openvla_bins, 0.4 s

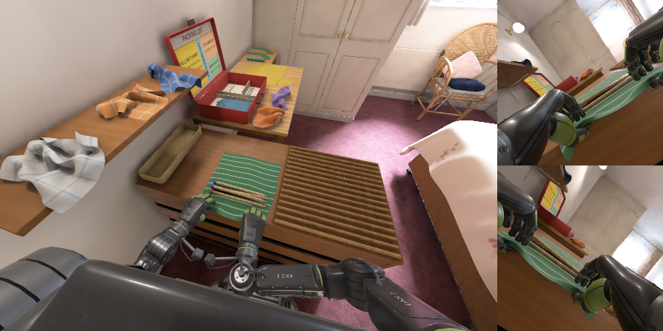R 2 200 630, 8 3 100, 16 -99 2, 17, tips 15 31 124, 21 63 125, 4 64 125, -12 62 122, -28 64 109. L -150 163 661, 29 8 95, -30 95 1, 18, tips 15 -31 124, 21 -64 125, 4 -64 125, -13 -62 122, -28 -64 109. Base. Head 12 50. Camera 1316, 0 -64 -77

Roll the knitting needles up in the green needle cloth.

128 128 128 128 128 128 0 130 146 122 127 118 125 128 122 126 128 126 128 128 127 128 128 128 128 128 128 128 33 127 127 127 128 129 128 128 129 128 128 130 128 129 128 128 128 128 128 128 128
